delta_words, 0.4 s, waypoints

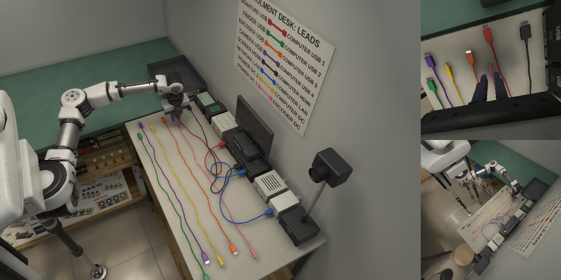R -148 927 944, -8 99 15, 90 0 45, 16. Base. Camera 976, 0 75 66, 100 -1 0

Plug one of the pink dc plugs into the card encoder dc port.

R left 1 down 36 away 1 tipaway 0 B500500500
